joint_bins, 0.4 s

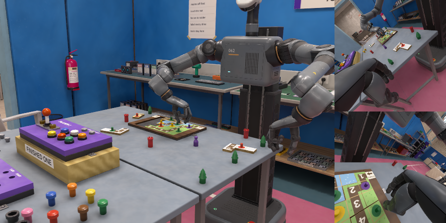R joints 26 62 -34 115 106 -84 -73, 413 -172 78, -8 6 -100, -47 88 9, 19, tips 17 29 124, 25 65 124, 6 64 125, -13 40 66. L joints 70 64 -78 52 136 -86 -104, 592 397 120, 0 -1 -100, 17 99 -1, 34, tips 17 -21 123, 26 -72 125, 6 -72 125, -13 -40 66. Torso joints 643. Base. Camera 1618 741 511, -74 -62 -25, -64 77 0

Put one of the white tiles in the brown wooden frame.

137 100 103 152 75 170 209 50 128 128 128 128 128 128 128 128 128 128 128 128 128 128 128 128 128 128 128 93 128 128 128 128 128 128 128 128 128 128 128 128 128 128 128 128
